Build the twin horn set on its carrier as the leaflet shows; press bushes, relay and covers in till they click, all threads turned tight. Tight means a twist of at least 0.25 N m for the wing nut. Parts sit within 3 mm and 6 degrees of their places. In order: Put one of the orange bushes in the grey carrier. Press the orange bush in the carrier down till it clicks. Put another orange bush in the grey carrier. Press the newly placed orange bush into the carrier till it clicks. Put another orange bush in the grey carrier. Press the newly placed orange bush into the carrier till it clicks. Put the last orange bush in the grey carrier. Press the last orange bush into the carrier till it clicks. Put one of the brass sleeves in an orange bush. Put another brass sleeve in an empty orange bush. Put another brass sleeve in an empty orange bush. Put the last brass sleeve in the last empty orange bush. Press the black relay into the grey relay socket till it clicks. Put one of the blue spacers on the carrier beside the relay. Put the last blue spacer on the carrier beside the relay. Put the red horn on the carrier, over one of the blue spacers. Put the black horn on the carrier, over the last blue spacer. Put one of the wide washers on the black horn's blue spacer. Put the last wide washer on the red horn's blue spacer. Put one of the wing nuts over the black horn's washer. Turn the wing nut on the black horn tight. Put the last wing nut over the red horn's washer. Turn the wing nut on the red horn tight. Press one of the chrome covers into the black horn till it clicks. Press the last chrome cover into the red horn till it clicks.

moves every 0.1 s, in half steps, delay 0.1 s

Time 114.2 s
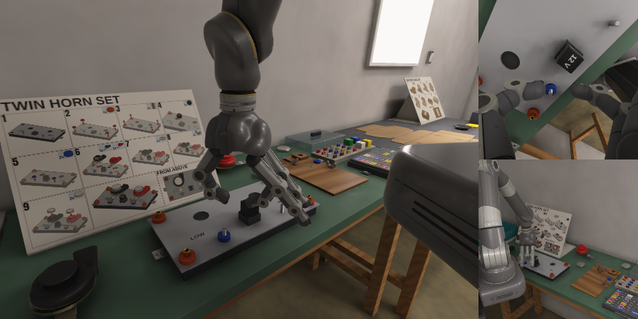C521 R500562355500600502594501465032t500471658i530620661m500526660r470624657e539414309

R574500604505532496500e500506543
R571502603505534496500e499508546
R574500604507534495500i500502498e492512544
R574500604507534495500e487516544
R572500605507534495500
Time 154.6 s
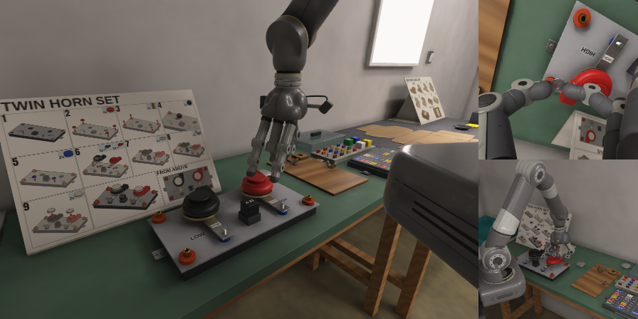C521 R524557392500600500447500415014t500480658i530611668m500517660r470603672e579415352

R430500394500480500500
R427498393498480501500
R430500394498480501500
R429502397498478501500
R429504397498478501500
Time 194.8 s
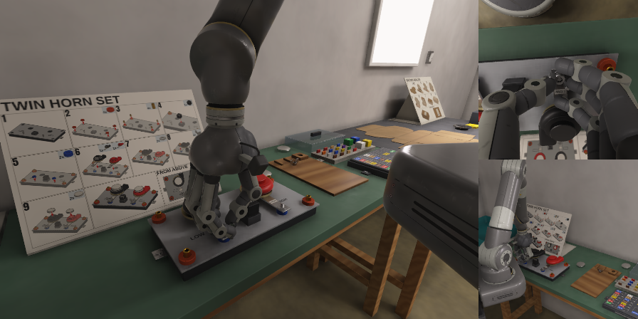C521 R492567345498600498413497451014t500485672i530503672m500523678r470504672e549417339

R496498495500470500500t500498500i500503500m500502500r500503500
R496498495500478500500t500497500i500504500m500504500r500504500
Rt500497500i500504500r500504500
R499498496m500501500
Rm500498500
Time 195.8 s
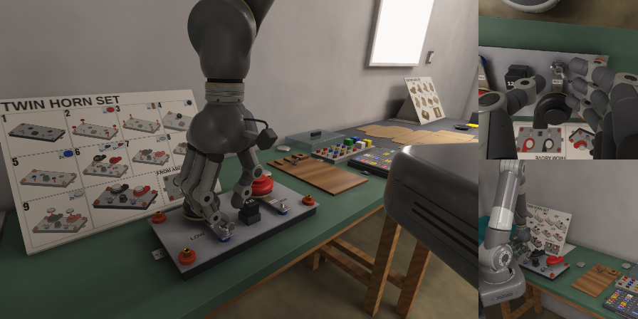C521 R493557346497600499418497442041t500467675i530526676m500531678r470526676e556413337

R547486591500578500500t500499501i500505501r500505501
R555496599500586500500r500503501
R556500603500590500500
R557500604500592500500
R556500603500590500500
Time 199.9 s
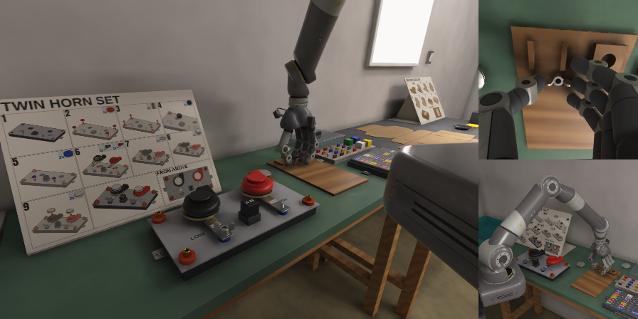C521 R548576448503600502583497556036t500469676i530526678m500529678r470525678e555440374

Rt500509498i500497499m500494499r500497500
Rt500509498i500497499m500493498
Rm500491498r500497500
Ri500498499
Ri500498500m500489498r500498500
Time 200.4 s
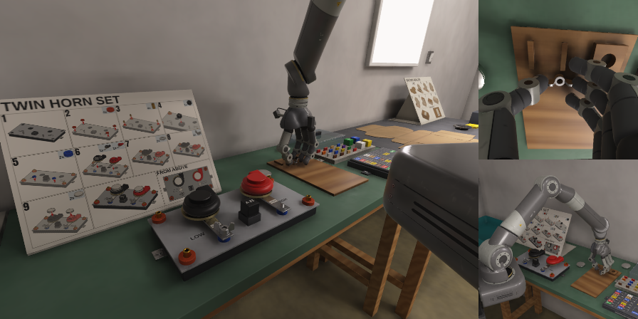C521 R548576448503600502583497556033t500474675i530523677m500530679r470523677e555440374

R502494499m500489497
R510466498
R516436487500502500500
R510432451
R497448411500504500500
R483474388
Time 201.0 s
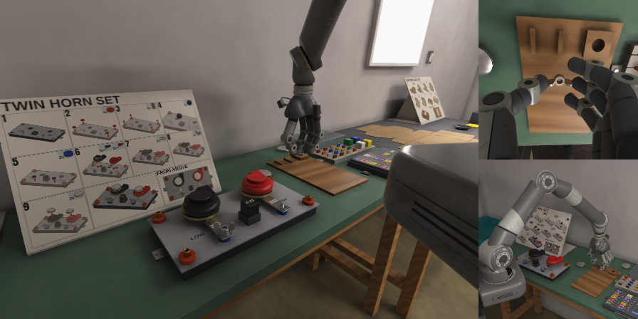C521 R550565443503600502583497556033t500474675i530521677m500530679r470521677e557432367

R473492379499504498500
R468500377499506498500
R464500377499506498500
R460500378499504498500
R455500382497504499500
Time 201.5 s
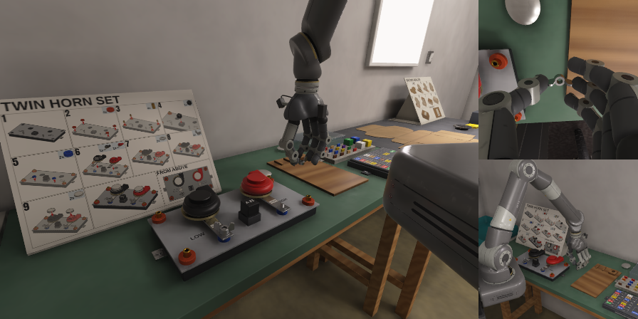C521 R543561410503600503586495551033t500474675i530521677m500530679r470521677e556417346

R448500385497506499500
R443500389499506498500
R444500391499504498500
R448502396497504499500
R459508419
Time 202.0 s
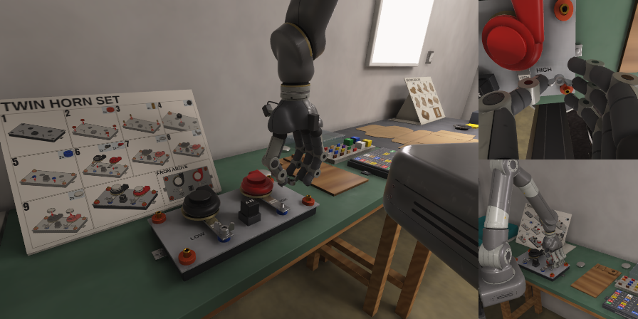C521 R529561379505600503588494547033t500474675i530521677m500530679r470521677e553411328

R472514447500502500500
R486510475
R495502493
R500500500498500501500
Ri500499500m500488497r500499500
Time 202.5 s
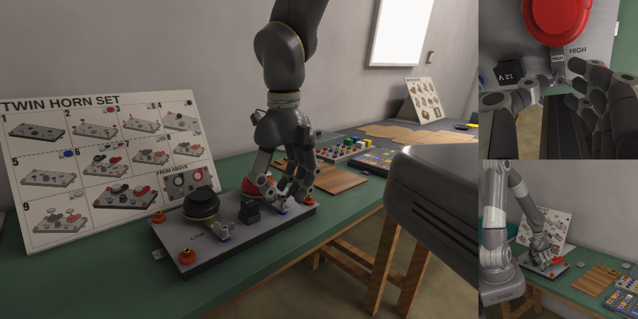C521 R522563366506600503589494546033t500474675i530521677m500530679r470521677e550411322

hold
R500502500495500498500
R500506500494500496500
R501508502497500497500
R500506500
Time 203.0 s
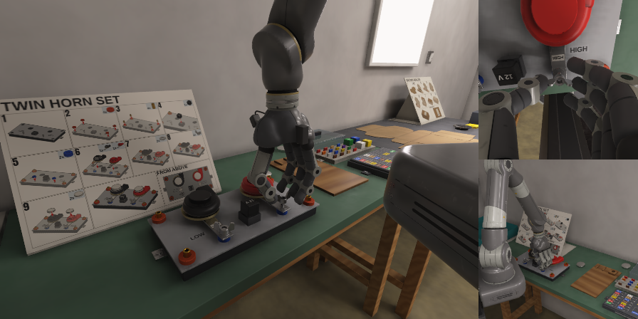C521 R522564366507600500589494546033t500474675i530520677m500530679r470521677e549412323

R502504499
R500504500500504500500
R500504500500530500500
R501502502500556500500
R501500502498566501500
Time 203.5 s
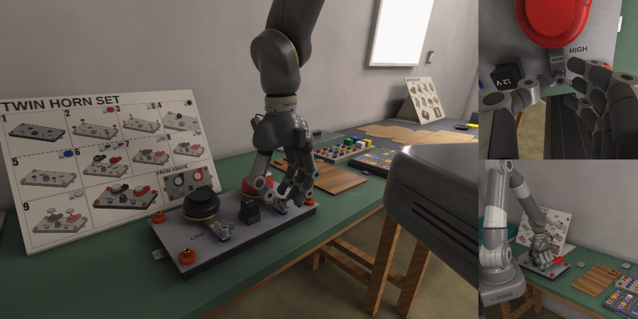C521 R522566366507600499593493537033t500474675i530520677m500530679r470521677e547413324

R501500502498568501500
R501502502500568500500
R501500502500562500500
R500500500500538500500
hold
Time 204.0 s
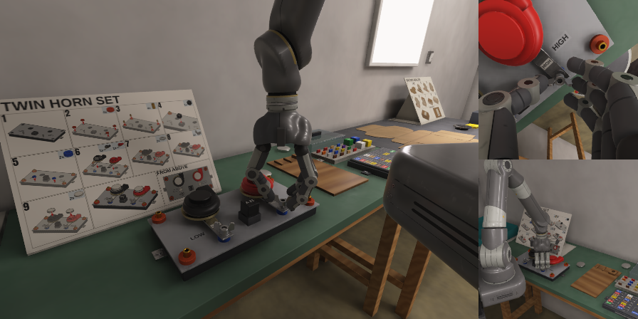C521 R522565366505600494597494475033t500474675i530520677m500530679r470521677e545414323

R500500500500502500500
hold
Rt500505499m500490498
Rt500502500m500497500
Rt500499500i500501500m500501500r500501500
Rt500498500i500503500m500502500r500503500
R502500499t500497500i500504500m500503500r500504500
Rt500496500i500505500m500504500r500505500
Rt500495500i500508501r500508501
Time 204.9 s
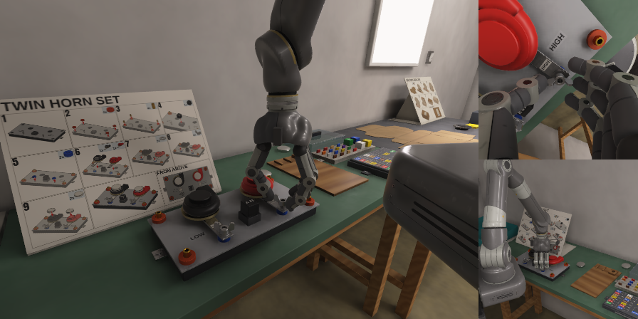C521 R522566366505600494595493470038t500471676i530523677m500532679r470523677e544414323

Rm500499499
R500498494t500499500i500504501m500496499r500504501
R505496470503496501500
R512494459503490501500i500501500
R510496487503488501500
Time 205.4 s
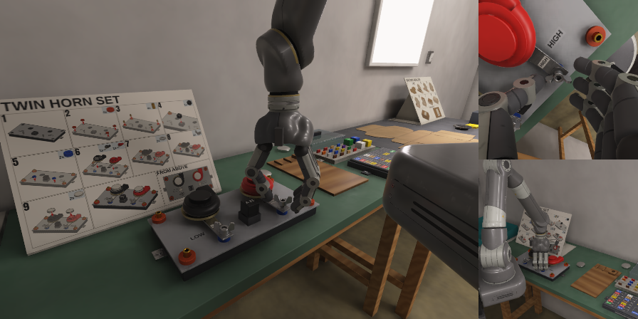C521 R523565364505600495595494471041t500467676i530530678m500532678r470530678e546413321

R511500528503490501500
R527502552503490501500
R548502550503490503500
R562502516503490503500
R559502476503490501500t500501500
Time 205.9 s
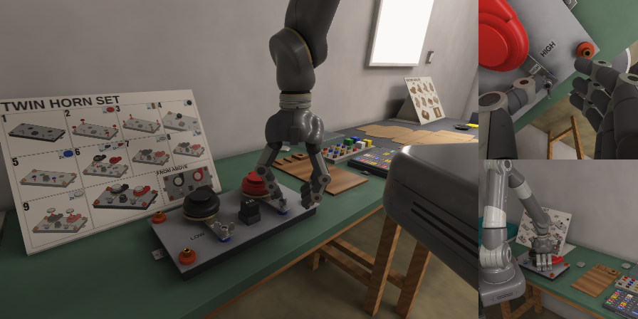C521 R529565369503600498598496481042t500466676i530530678m500531678r470530678e549412324

R525500445503490501500
R484500439502490499500t500503499
R450502466499490498500
R436502506499488498500
R457502548500488500500
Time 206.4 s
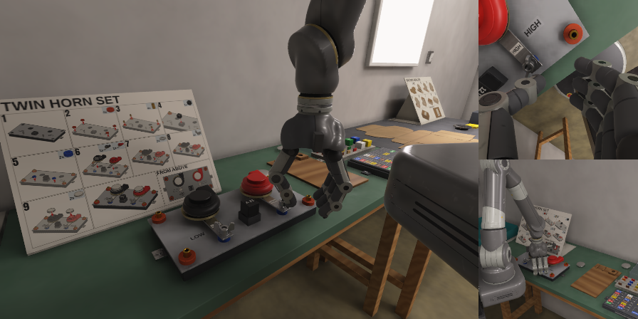C521 R531565360502600500599498490038t500470675i530530678m500531678r470530678e553409320

R494502567500490500500t500496501
R536500552500490500500t500496501
R562500520500490500500t500498501
R557500475501490502500
R527500444500490500500t500502500
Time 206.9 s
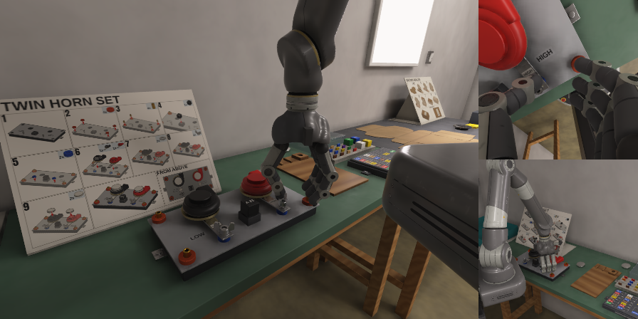C521 R533566371503600500600497501044t500464676i530530678m500531678r470530678e552411326

R483500440499490498500t500503499
R448502462499488498500
R438502507500488500500
R452502547500490500500
R496500564500490500500t500497501
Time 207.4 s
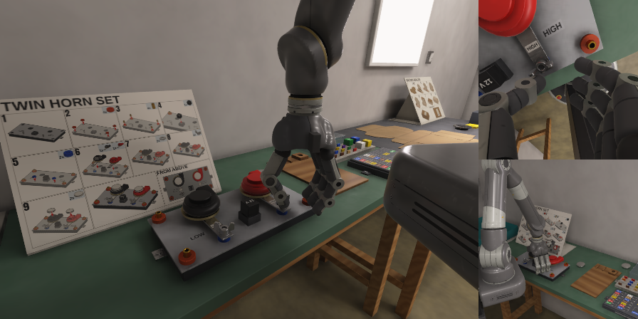C521 R528566363503600501599497510038t500470675i530531678m500531678r470530678e552410322

R537500556500490500500
R561500517499490503500
R559500474501490502500
R523500445502490499500
R484502438499490498500t500503499
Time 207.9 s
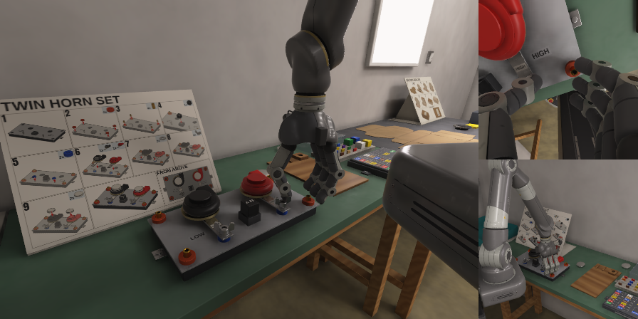C521 R535566371502600501598498520043t500464676i530531678m500531678r470530678e555410327

R448502467499488498500t500501500
R434502507500488500500
R456502546500490500500
R494500567500490500500t500497501
R536500552498490501500
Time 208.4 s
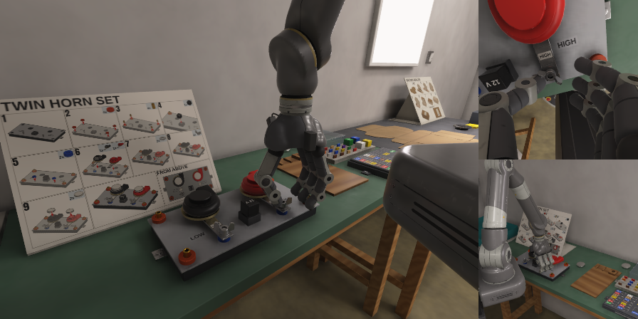C521 R526566367503600501595497530039t500469676i530531678m500531678r470530678e551411325

R561500519500490500500
R554500474500490500500
R526500442500490500500t500503499
R483502440500490500500t500503499
R447502463500488500500
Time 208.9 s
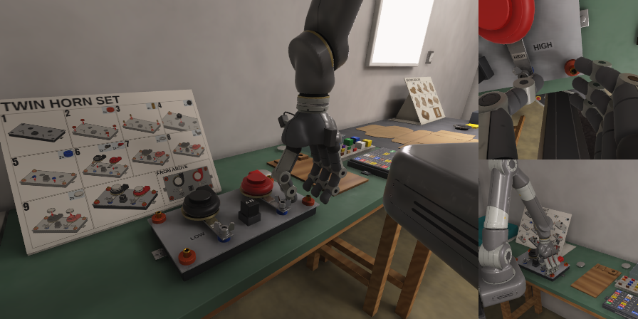C521 R536566369502600501592498539040t500468676i530531678m500531678r470530678e556410327

R437502510499488498500
R452502547499488498500t500497501
R495500562500490500500t500496501
R537500554501490502500
R559500517501490502500
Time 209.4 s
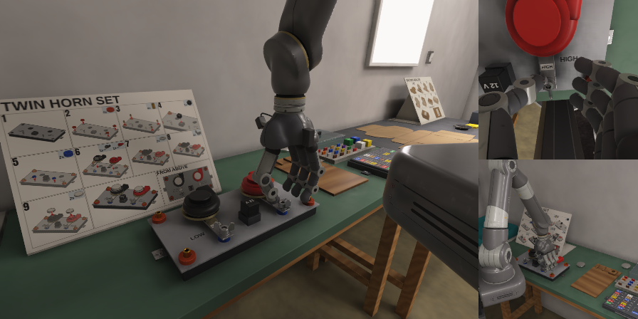C521 R525566372503600501587497549042t500466676i530531678m500531678r470530678e551412329

R557500475500490500500
R525500443500490500500t500504499
R484502438500490500500
R448502467499488498500
R435502498499490498500
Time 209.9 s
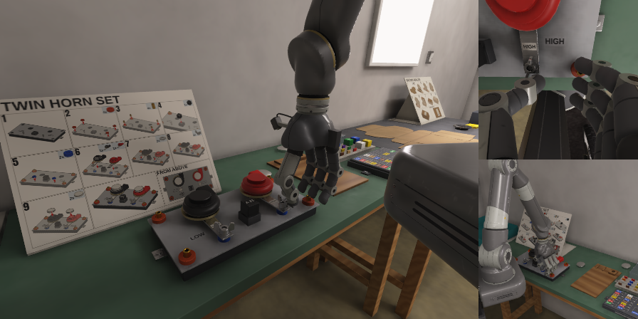C521 R533566367501600502583498556038t500470675i530531678m500531678r470530678e556410327

R454502508500494500500t500497501
Rt500496501
hold
hold
R497500499500504500500i500496500m500495500r500495500
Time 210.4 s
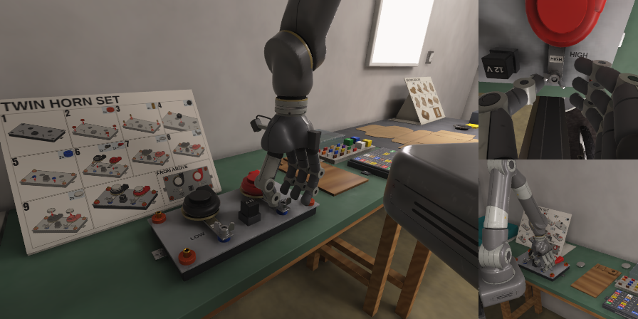C521 R524567367502600501579497561041t500467676i530531678m500531678r470530678e552411327

R497502497500510500500i500489500m500488500r500488500
R497504497500512500500t500501500i500489500m500488500r500488500
R497502497500514500500t500505499i500500499m500499499r500499499
R497500497500518500500t500517496i500497498m500496498r500497498
R497500497500524500500t500528490i500492496m500489495r500491495
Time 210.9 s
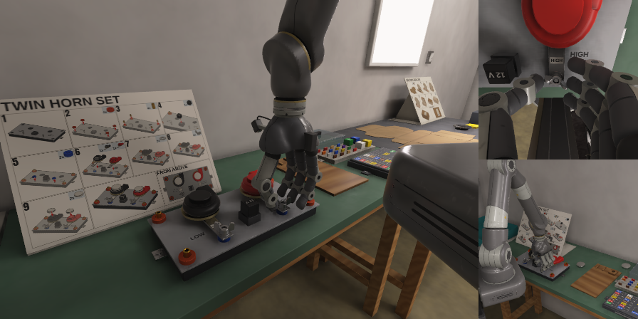C521 R523567366502600501585497552032t500468676i530523677m500524678r470521678e550412326

R499500498500548500500t500527490i500489497m500485495r500489496
R502500499500574500500m500484494
R504498500500586500500t500519491i500494498m500488496r500495498
R505498502500586500500t500519490i500495498m500487495r500495498
R504498500500574500500t500518491m500486495
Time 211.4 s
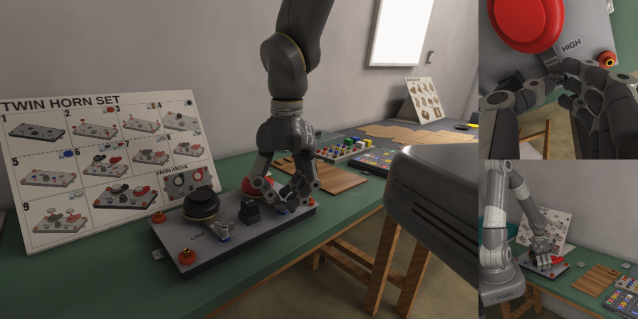C521 R522567366503600500600497505013t500484672i530512674m500520676r470510673e547413323

R506498500500556500500t500522490i500493499m500481494r500493499
R506498500500534500500
hold
Rt500520491m500479493r500498500
Rt500516493i500502501m500483495r500501501
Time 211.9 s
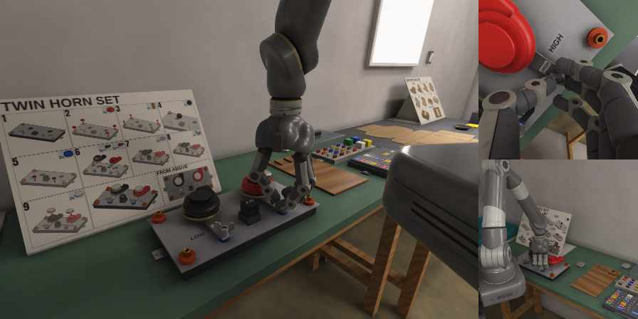C521 R522567366502600499593498464012t500485672i530504672m500521677r470503672e544414321

R508500499500500500500t500511496m500488497r500502501
R508500499500484500500t500504498i500501500m500496499r500501500
R508498499500470500500t500500499m500501499
R506500500500478500500t500499499i500501499m500503499r500501499
Rt500498499i500503500m500505500r500503500
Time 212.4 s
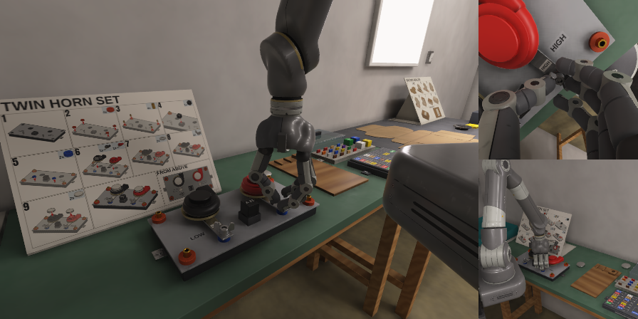C521 R522567366503600500598497478014t500483673i530505672m500520677r470503672e545413321

Rt500497499i500504500r500504500
Rm500501501
Rm500499500
R502498499t500499500
R502480499t500488502i500516504m500507500r500517504
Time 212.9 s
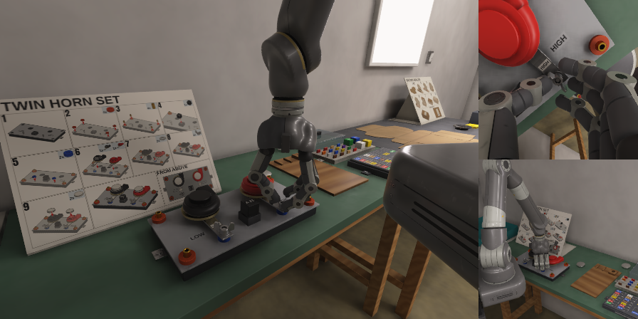C521 R523567366503600500598497479021t500480672i530509672m500524678r470507672e545413321

R501448502t500474503i500527505m500516500r500527505
R499438520500486500500i500527505m500516501r500528505
R498454548500460500500t500486502i500518503r500519503
R496476575500438500500t500496501i500509501r500511501
R493490589497426499500i500504500m500502500
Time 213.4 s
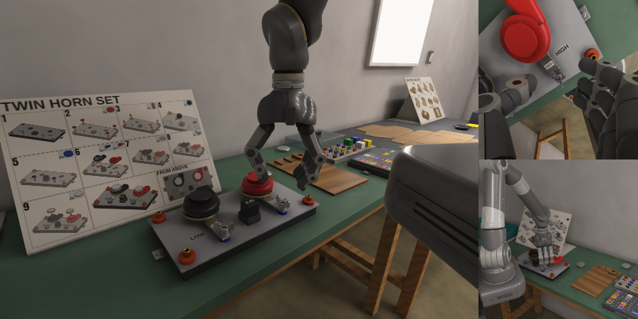C521 R523556373502600501600498500060t500456676i530538678m500540678r470537678e553409319

R495498595500420500500
R493500600501416502500i500501500
R493500602500414500500i500501500
R493500602500414500500
R493500602501414502500
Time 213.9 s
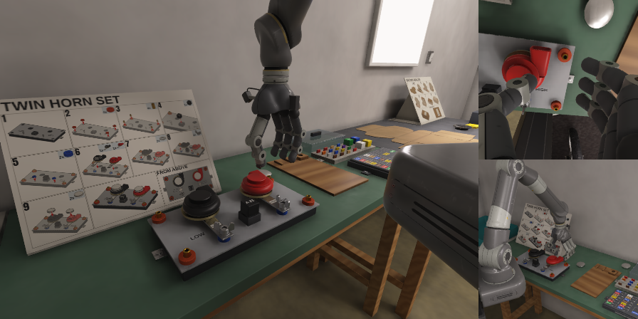C521 R521555400502600501571498571061t500457676i530540678m500541678r470541678e551415336

R495500601501414502500
R496506592501418502500
R496518575501426502500
R496532555500444500500
R497548536500474500500
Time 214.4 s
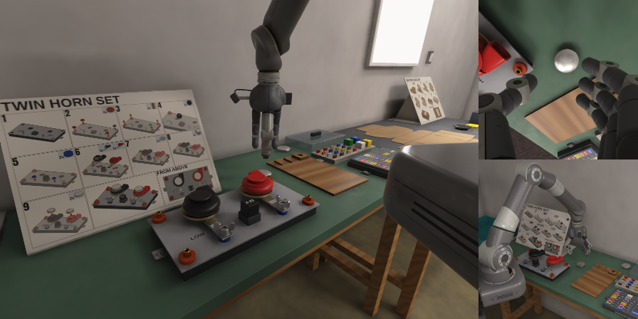C521 R519558424500600501503499600061t500457676i530541678m500541678r470541678e553424355

R497554520
R499552507503500501500
R502540499
R501520497
hold
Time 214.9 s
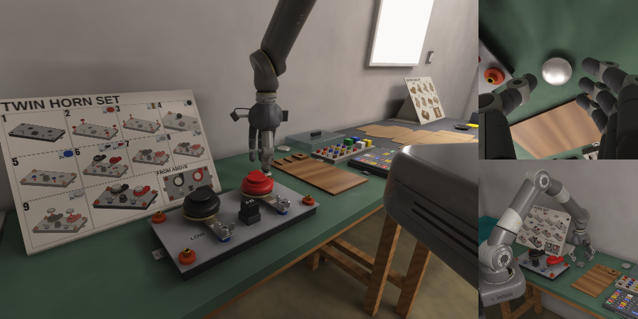C521 R519570428500600501496499600061t500457676i530541678m500541678r470541678e550432364

hold
hold
R499514498
R499528498
R499532498
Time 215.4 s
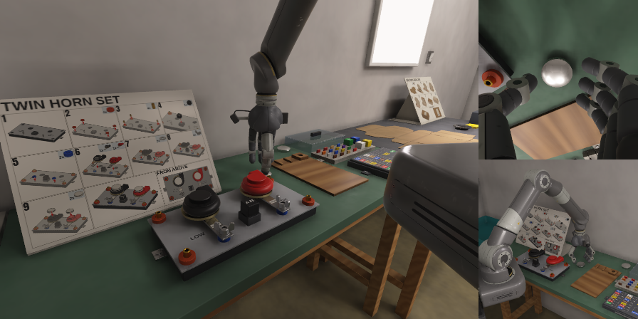C521 R519572428500600501496499600061t500457676i530541678m500541678r470541678e550433364

R500528500
R502520499
R502514499
R500506500
hold
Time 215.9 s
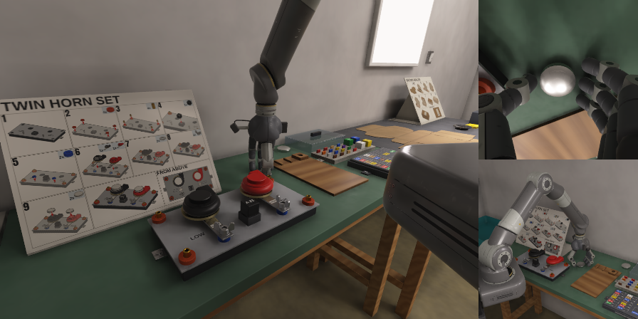C521 R519578428500600501496499600061t500457676i530541678m500541678r470541678e549437367

hold
Rt500504500i500496500m500496500r500496500
Rt500512500i500488500m500488500r500488500
Rt500512500i500488500m500488500
Rt500512500i500488500m500488500r500488500
Rt500502499i500502500m500498499r500502500
Rt500506498i500502500m500495498r500503500
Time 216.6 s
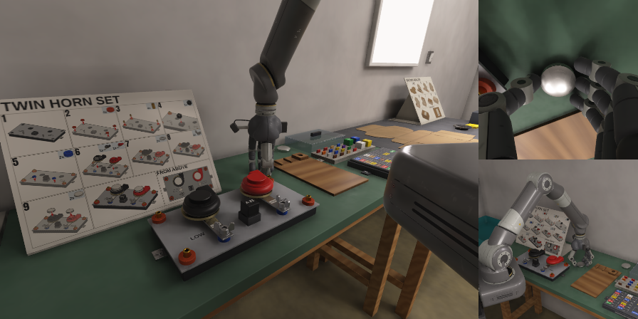C521 R519578428500600501496499600049t500463677i530528678m500535679r470528678e549437367

Rt500510496i500501499m500493497r500501499
Rt500511497m500492498
R500496500t500512497i500496499m500489498r500495499
R500464500m500488498
R499428498t500510498m500487498
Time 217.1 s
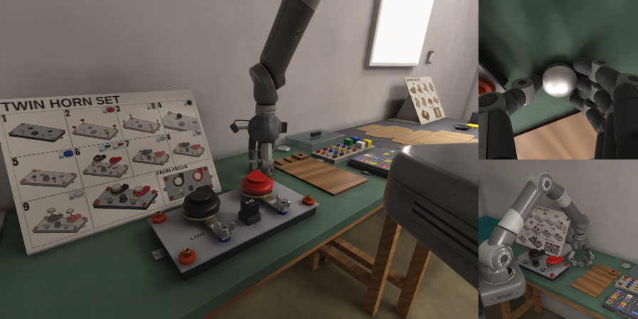C521 R519578428500600501496499600049t500465675i530529677m500537679r470529677e549437367

R493402488500498500500i500498500m500485497
R484398472500490500500r500499500
R465426441500464500500
R445464410499436498500
R437488396499426498500
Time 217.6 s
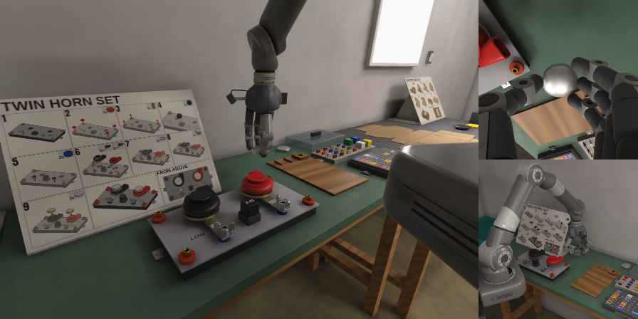C521 R515556421499600502483498599048t500466675i530526677m500538679r470526677e554423354

R434498395497428499500
R435500392497428499500
R435500392500430500500
R435500392500430500500
R435498392498430501500
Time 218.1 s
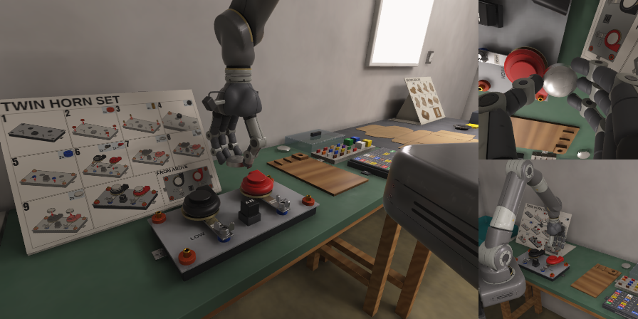C521 R497554392499600501424498565048t500466675i530526677m500538679r470526677e553418344

R440500399498432501500
R446502407500434500500
R457508429500452500500
R471512454498474501500
R487510479498490501500
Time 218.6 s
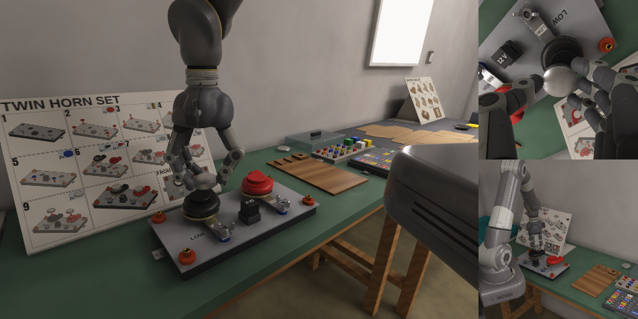C521 R481555366499600501400499509048t500466675i530526677m500538679r470526677e548417338

R498502494
hold
hold
hold
R500504500
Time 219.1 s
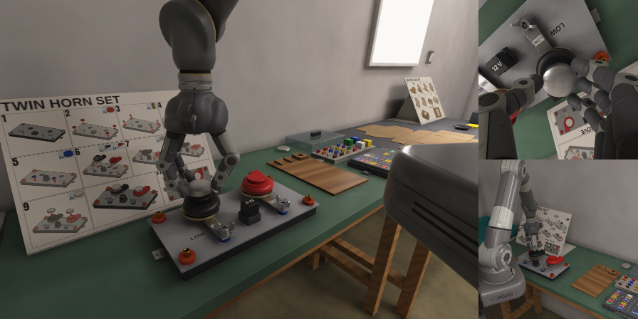C521 R479556363499600500400499505048t500466675i530526677m500538679r470526677e547418339

R500508500
R500510500
R502510499
R502510499
R502510499
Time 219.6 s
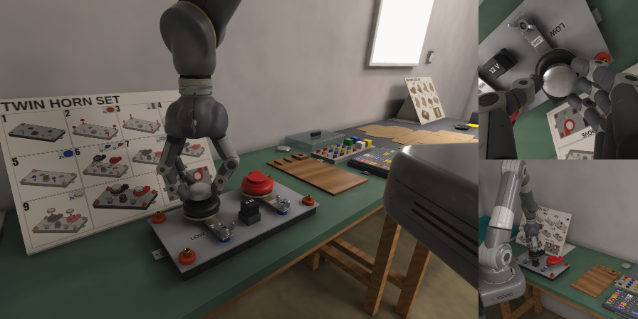C521 R479558363499600500400499505048t500466675i530526677m500538679r470526677e546419339

R500510500
R500508500
hold
hold
R500504500t500513497i500498499m500482496r500498499
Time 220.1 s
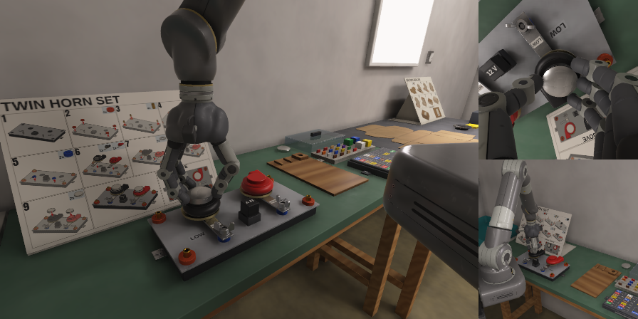C521 R480560363499600500400499505048t500466675i530526677m500537679r470526677e545420340

R500510500t500522494i500493498m500478494r500493498
R500512500t500527491i500490497m500475493r500491497
R500514500r500492498
R500518500t500527491m500473493
R500522500
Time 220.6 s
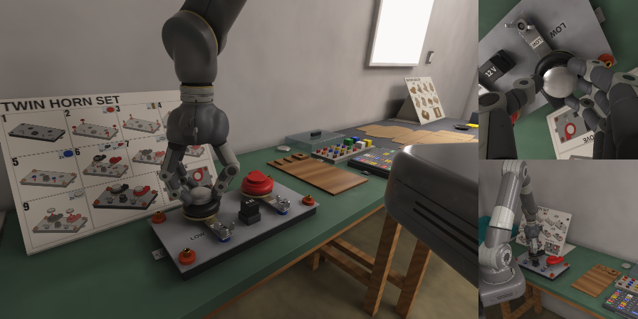C521 R480561363498600500400498505047t500467675i530521676m500537678r470522675e544420340

Rt500528490m500477496
hold
hold
R498506501t500514496i500497499m500488498r500497499
R498494501t500499500i500499500m500499500r500499500
R497494499t500498500i500501500m500501500r500501500
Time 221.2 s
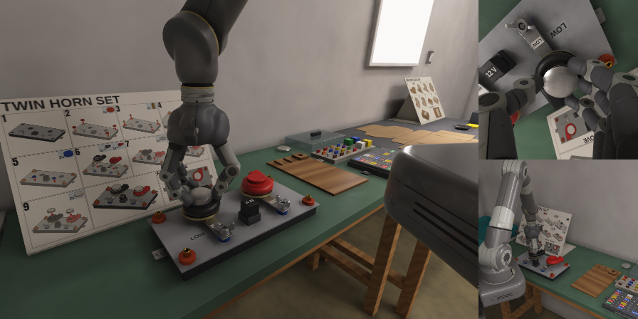C521 R480561363498600500400498505048t500467675i530521676m500538679r470522676e545420340

R498490501t500497500i500503500m500502500r500503500
R500460500t500497500i500504500m500503500r500504500
R505432507500498500500t500492500i500514501m500507499r500513501
R524438544500488500500t500494501i500515502m500504500r500515502
R545460585499476498500i500513502m500500499r500513502e536490516
